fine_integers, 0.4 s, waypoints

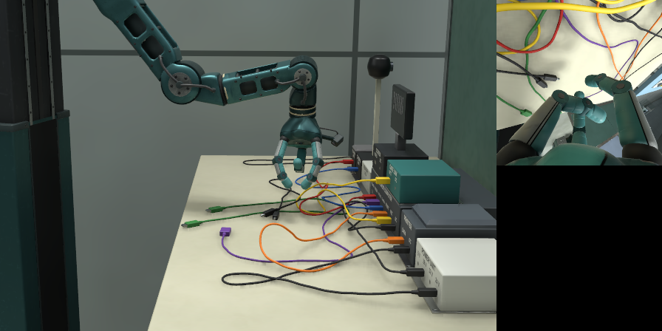R 541 43 86, 7 -50 -86, 11 -86 50, 30, tips 0 30 107, 17 10 152, -17 10 152. Base. Camera 907 -1414 480, -30 92 -23, 95 31 1
54084,4329,8646,26079,1718,484,2965,0,2982,10650,1700,981,15207,-1726,997,15210,0,0,0

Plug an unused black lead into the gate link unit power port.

50108,5636,6411,26331,-4659,-1131,2936,0,2962,10568,1702,956,15210,-1710,1003,15213,-12,0,8
